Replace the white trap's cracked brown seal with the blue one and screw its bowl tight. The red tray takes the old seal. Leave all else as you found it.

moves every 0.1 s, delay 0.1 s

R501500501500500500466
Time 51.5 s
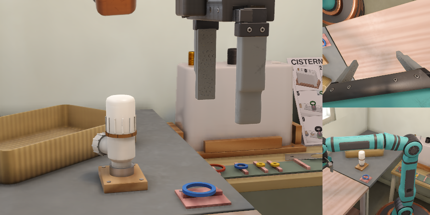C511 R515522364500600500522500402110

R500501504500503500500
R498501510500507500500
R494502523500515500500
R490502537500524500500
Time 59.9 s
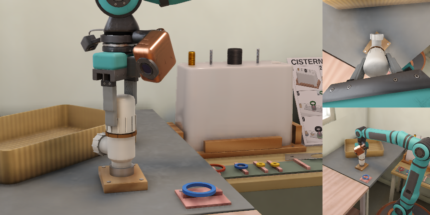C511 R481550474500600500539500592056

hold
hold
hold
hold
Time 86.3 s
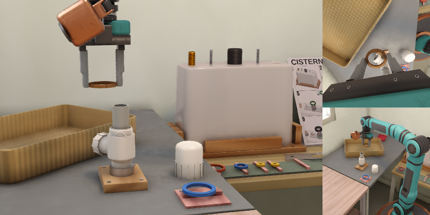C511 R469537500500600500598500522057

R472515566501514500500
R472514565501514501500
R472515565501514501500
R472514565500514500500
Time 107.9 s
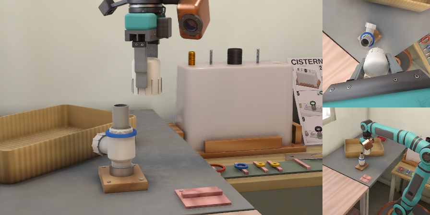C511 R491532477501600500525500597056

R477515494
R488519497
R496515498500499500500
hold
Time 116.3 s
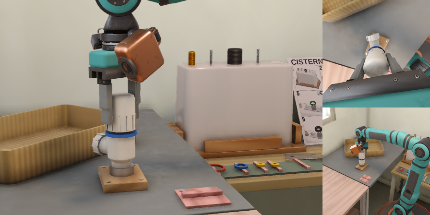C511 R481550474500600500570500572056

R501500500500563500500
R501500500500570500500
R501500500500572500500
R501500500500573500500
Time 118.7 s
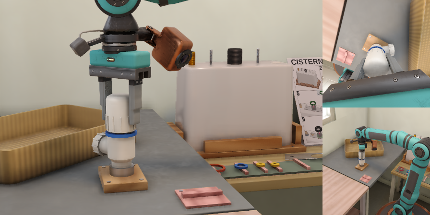C511 R481550474500600500421500561056

hold
hold
hold
R501500500500485500510
R501500500500468500500
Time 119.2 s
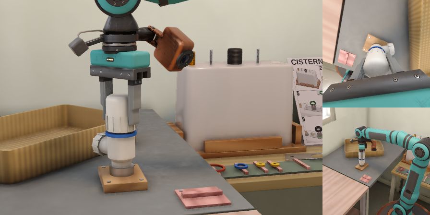C511 R481550474500600500423500563056

R501500500500449500500
R501501501500437500500
R501501501500431501500
R501501500500428501500
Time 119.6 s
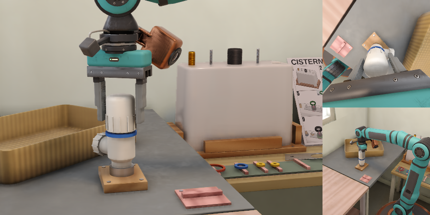C511 R481550474501600500403501522066

R501500500500427501500
R501500500500426501500
R501500500500426500500
R501501500500427500500
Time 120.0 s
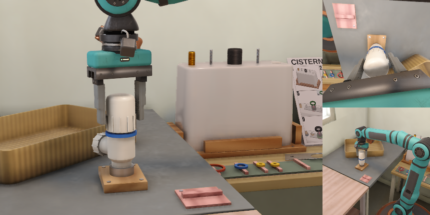C511 R481550474500600500417500444066

R501501500500427501500
R501501500500427501500
R501500500500427501500
R501500500500427500500
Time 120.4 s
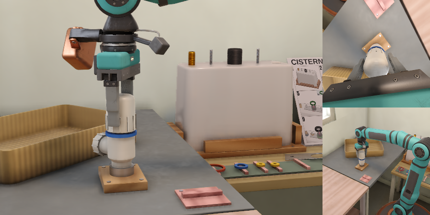C511 R481550474500600500486500401066

R501500500500426500500
R501501500499426500500
R501501500499426500500
R501501501499427500500
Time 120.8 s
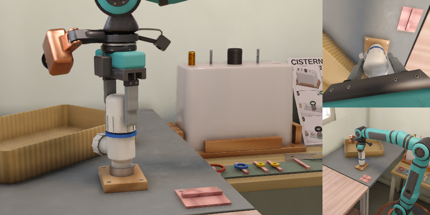C511 R481550474500600500564500423066

R501500501500427500500
R501500500500427500500
R501500500500427500500
R500501500500428500500
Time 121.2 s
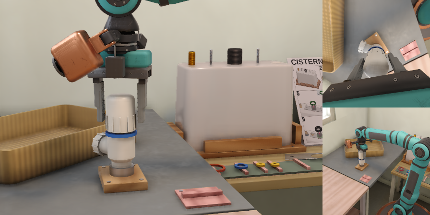C511 R481550474500600500600500495066

R500501500500434500500
R501501500500444500500
R501500500500463499500
R501500500500483499486
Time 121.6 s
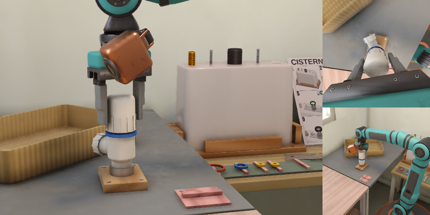C511 R481550474500600500576500565066

R501500500500508500500
R501501500500530500500
R501501500500550500500
R501501500500563500500
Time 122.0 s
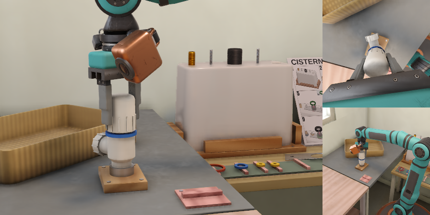C511 R481550474500600500573500568056

R501501500500570500500
R501501500500572500500
R501501500500573500500
R501501500500573500500
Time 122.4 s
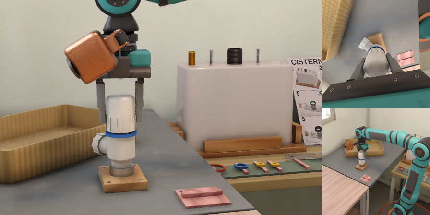C511 R481550474500600500600500501056

R501501500500573500500
R501501500500573500500
R501501500500574500500
R501501500500574500500
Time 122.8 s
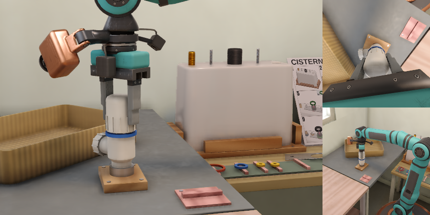C511 R481550474500600500568500427056

R501501500500574500500
R501501500500573500500
R501501500500573500500
R501501500500573500500
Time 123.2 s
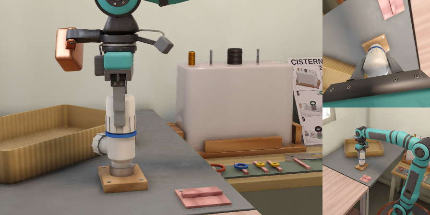C511 R481550474500600500492500400056

R501501500500574500500
R501501500500574500500
R501501500500574500500
R501501500500573500500
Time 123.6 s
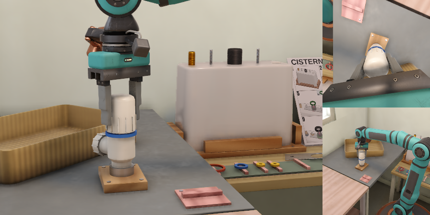C511 R481550474500600500421500439056

R501501500500573500500
R501501500500572500500
R501501500500566500500
R501501500500556500500
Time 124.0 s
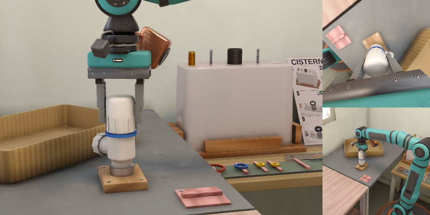C511 R481550474500600500401500517056

R501501500500537500500
R501501500500520500500
hold
hold
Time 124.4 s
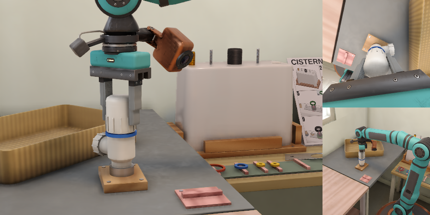C511 R481550474500600500422500562056

hold
hold
R501501500500484500510
R501501500500468500500
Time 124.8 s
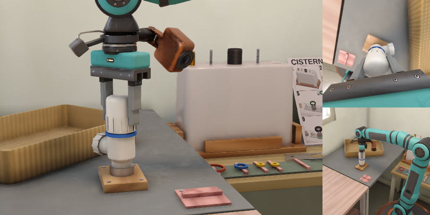C511 R481550474500600500423500563056

R501501500500449500500
R501500500500437500500
R501500500500430500500
R501500500500428500500
